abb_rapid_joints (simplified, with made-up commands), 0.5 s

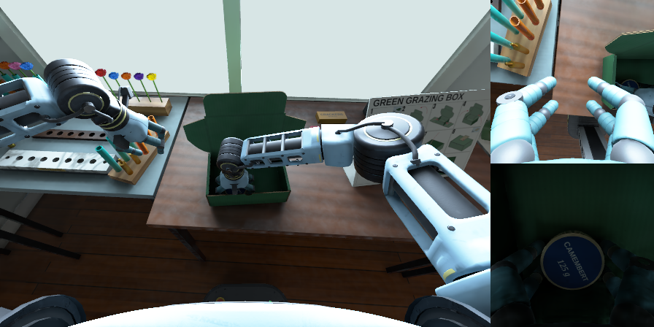R joints 81 5 -111 82 -103 65 -11, 449 35 21, 12 0 -99, 6 -100 0, 69, tips 19 -42 131, 19 43 131, -19 43 131, -19 -42 131. L joints 98 70 -95 123 -100 78 -32, 469 254 226, 32 -4 -95, 6 -100 6, 40, tips 18 28 131, 19 -28 131, -19 -28 131, -19 28 131. Torso joints 727. Base. Head 0 54. Camera 127 2 617, 59 0 -81, 0 -100 0
T_ROB_R: MoveAbsJ [81.2,5.4,-111.5,81.5,-103.4,65.4,-11.4], v10, fine, tool0;
T_ROB_R: g_MoveTo 69.1;
T_ROB_R: Set_thumb [19.0,-42.2,130.8];
T_ROB_R: Set_index [18.6,43.1,131.2];
T_ROB_R: Set_middle [-18.6,42.6,131.2];
T_ROB_R: Set_ring [-18.6,-42.4,131.1];
T_ROB_L: MoveAbsJ [98.0,70.2,-94.7,122.7,-99.8,78.1,-32.5], v10, fine, tool0;
T_ROB_L: g_MoveTo 39.6;
T_ROB_L: Set_thumb [18.4,27.7,131.2];
T_ROB_L: Set_index [18.6,-28.1,130.8];
T_ROB_L: Set_middle [-18.6,-27.7,130.8];
T_ROB_L: Set_ring [-18.6,28.4,131.2];
Set_torso [727.0];
Set_base [0.0,0.0,0.0];
Set_head [0.1,54.0];

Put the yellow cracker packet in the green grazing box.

T_ROB_R: MoveAbsJ [90.7,10.2,-107.0,90.8,-96.7,72.2,-7.0], v150, fine, tool0;
T_ROB_R: g_MoveTo 73.7;
T_ROB_R: Set_thumb [19.0,-44.2,130.7];
T_ROB_R: Set_index [18.6,45.6,131.1];
T_ROB_R: Set_middle [-18.6,45.2,131.2];
T_ROB_R: Set_ring [-18.6,-44.6,131.1];
T_ROB_L: MoveAbsJ [101.1,70.0,-92.0,122.3,-101.2,82.0,-33.2], v100, fine, tool0;
T_ROB_L: g_MoveTo 40.0;
T_ROB_L: Set_thumb [18.4,27.8,131.2];
T_ROB_L: Set_index [18.6,-28.6,130.8];
T_ROB_L: Set_middle [-18.6,-27.8,130.7];
T_ROB_L: Set_ring [-18.6,28.5,131.2];
Set_torso [726.2];
Set_base [0.1,0.0,0.0];
